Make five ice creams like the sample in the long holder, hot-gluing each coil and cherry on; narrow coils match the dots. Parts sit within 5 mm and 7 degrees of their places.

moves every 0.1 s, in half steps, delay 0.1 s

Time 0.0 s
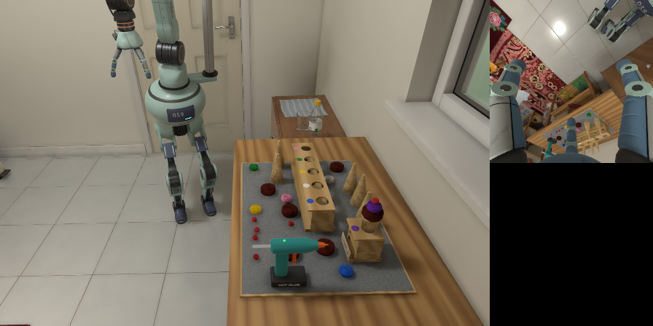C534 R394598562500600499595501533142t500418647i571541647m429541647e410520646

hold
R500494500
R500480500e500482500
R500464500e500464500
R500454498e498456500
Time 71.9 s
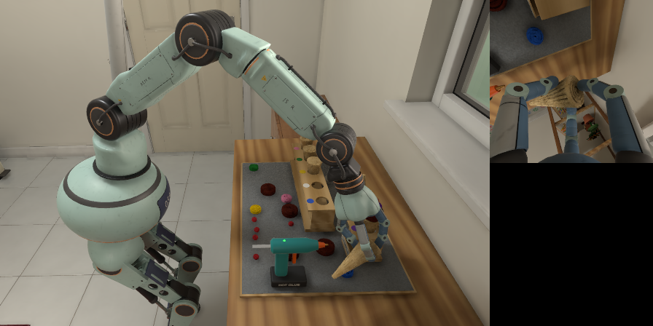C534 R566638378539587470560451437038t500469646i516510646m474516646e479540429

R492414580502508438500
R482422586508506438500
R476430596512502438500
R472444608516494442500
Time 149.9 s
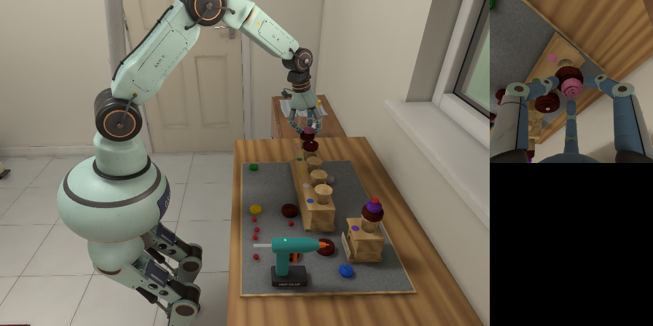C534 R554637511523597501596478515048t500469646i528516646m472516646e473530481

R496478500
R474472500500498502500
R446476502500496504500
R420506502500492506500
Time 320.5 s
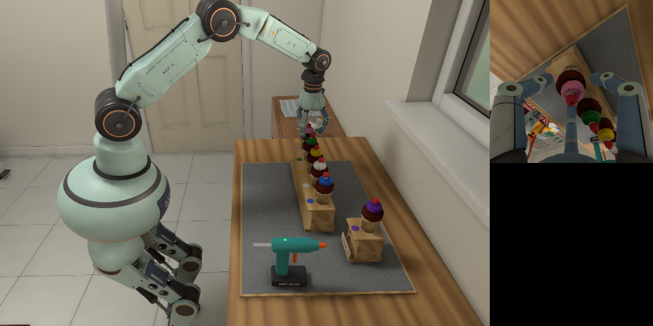C534 R554641511500600500546500411066t500459646i535520646m465520647e482540483

R500514498
hold
R500500500
hold
hold
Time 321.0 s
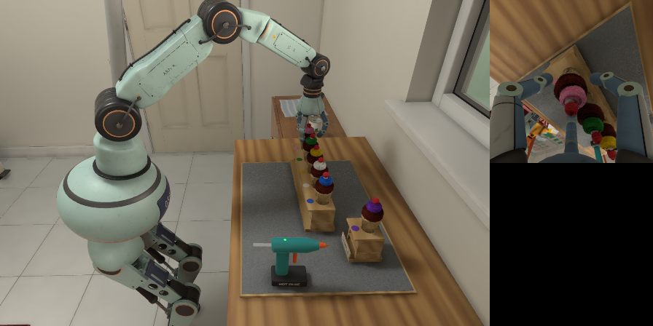C534 R554644511500600500547500412066t500459646i535520646m465520647e483542483

R494500500
R488500500
R488500500
R490500500
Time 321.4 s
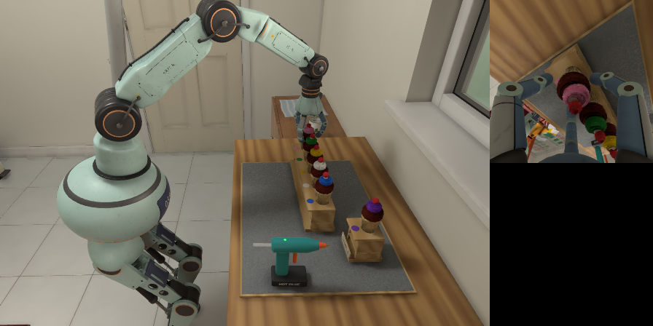C534 R553644511500600500547500412066t500459646i535520646m465520647e482541483

hold
hold
R506500500
R512500500i500500501
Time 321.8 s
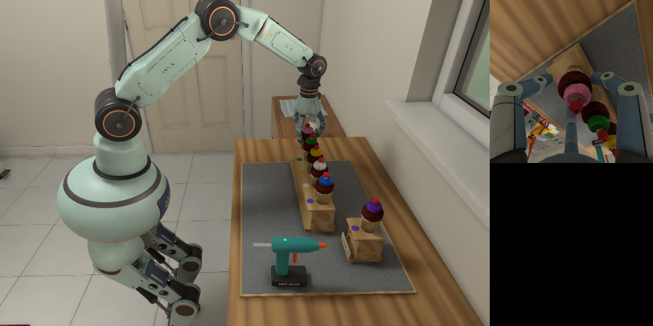C534 R552644511500600500547500412066t500459646i536520646m465520647e481540482

R510500500
hold
hold
hold
R496500500
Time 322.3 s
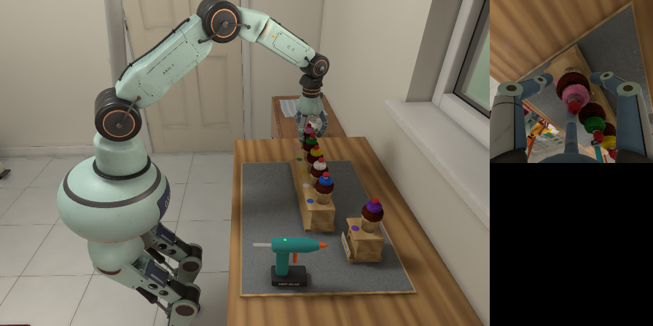C534 R554643511500600500547500412066t500459646i536520647m465520647e482541483

R492500500
R490500500
R492500500
R494500500
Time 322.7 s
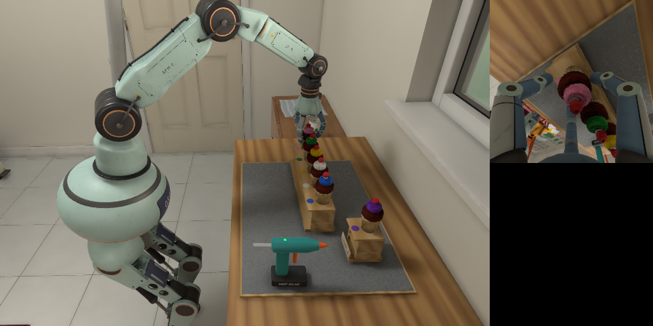C534 R552644511500600500547500412066t500459646i536520647m465520647e481540483

R498500500i500500499
R508500500
R514500500i499500499
R510500500
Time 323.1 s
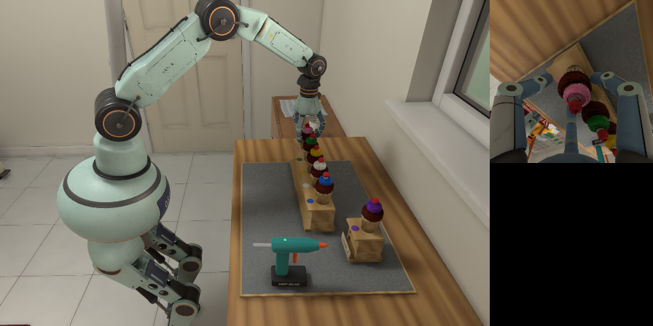C534 R552643511500600500547500412066t500459646i536520647m465520647e481540483

hold
hold
R500490500
R502474500
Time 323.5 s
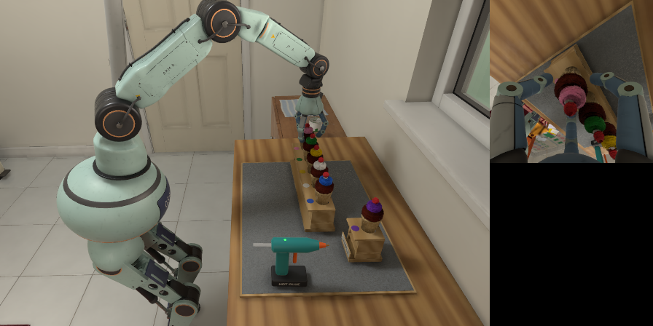C534 R553643511500600500547500412066t500459646i535520646m465520647e482541483

R500448500
R494424498
R476410492
R452408484500500498500
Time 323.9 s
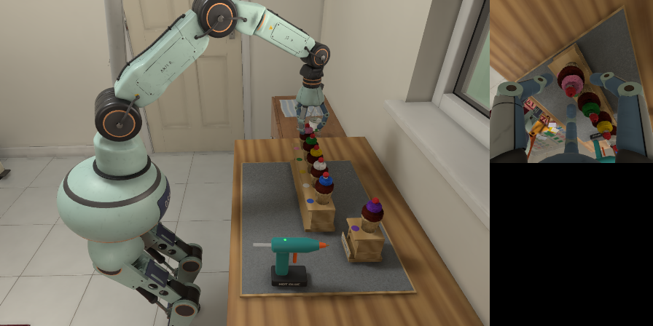C534 R553633511500600500547500412066t500459646i535520646m465520647e479536481

R422418474
R398430466500500502500
R388442463
R390452464
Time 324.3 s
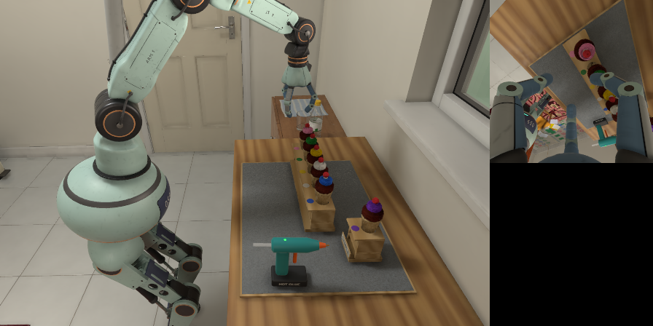C534 R537615506502600500547500412066t500459646i535520646m465520647e462520475

R416466472
R448482482
R476494492498500504500
hold
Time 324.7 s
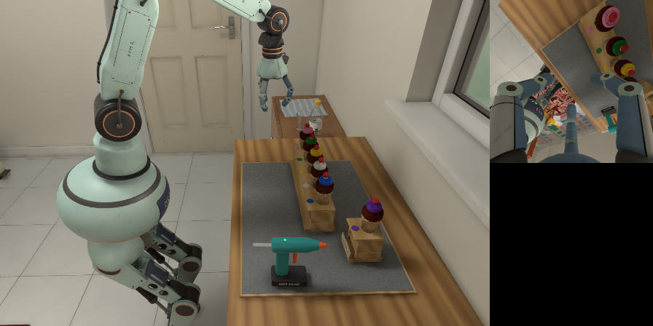C534 R519607499501600501547500412066t500459646i535520646m465520647e445510468

hold
hold
hold
hold
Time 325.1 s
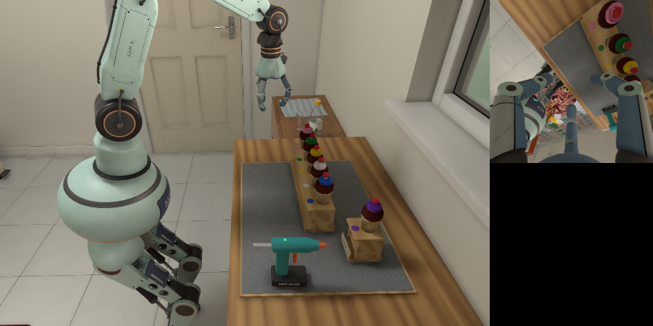C534 R518607499500600500547500412066t500459646i535520646m465520647e445509468

hold
hold
hold
hold
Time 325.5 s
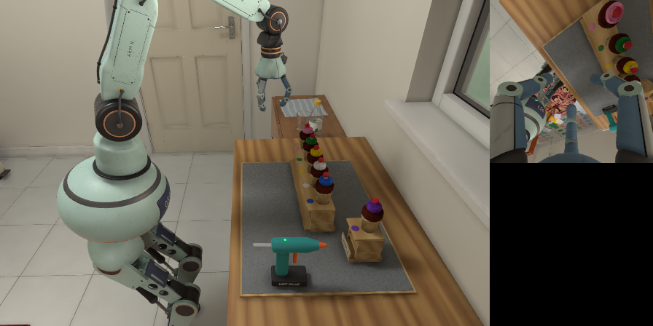C534 R518607499500600500547500412066t500459646i535520646m465520647e445509468

hold
hold
hold
hold
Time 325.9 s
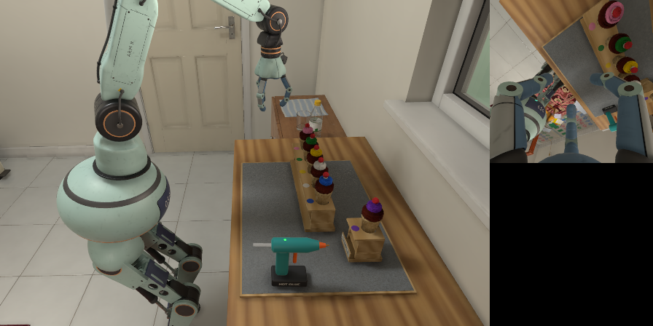C534 R518607499500600500547500412066t500459646i535520646m465520647e445509468

done
